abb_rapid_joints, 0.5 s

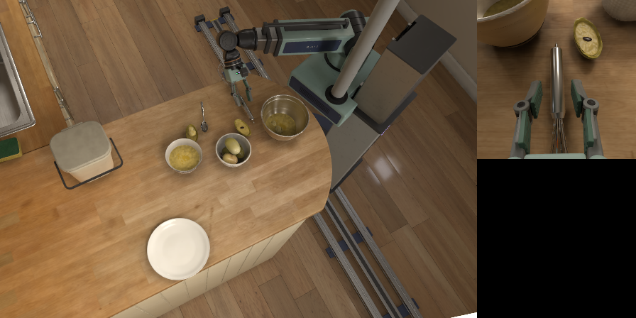R joints -53 92 17 17 44 -105 78, 190 445 39, -68 21 -70, 30 95 0, 40. Torso joints 603. Base. Camera -295 1131 1306, 23 -35 -91, -71 -70 9
MoveAbsJ [-53.4,91.9,17.0,17.0,43.9,-104.7,77.9], vmax, fine, tool0;
g_MoveTo 40.1;
Set_torso [603.3];
Set_base [0.0,0.0,0.0];

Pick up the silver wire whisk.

MoveAbsJ [-54.0,89.9,16.1,16.1,43.4,-102.8,76.6], vmax, fine, tool0;
g_MoveTo 0.1;
Set_base [-0.1,0.0,0.0];
